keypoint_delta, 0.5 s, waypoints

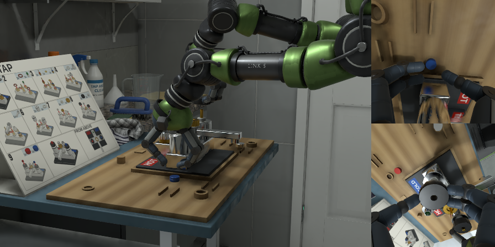R 40 223 1322, 0 100 0, 67 0 -74, 39, tips 0 -28 129, 12 29 131, -12 28 130. L -27 334 1115, 0 100 0, -94 0 35, 26, tips 0 22 129, 12 -22 131, -12 -21 130. Base. Camera 379, 0 21 98, 100 0 0

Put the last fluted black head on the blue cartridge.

R496512497518501491498499513t500505498i500494499m500497499 L500500501504500498496500501t500500500i500500500m500500499 B500501500
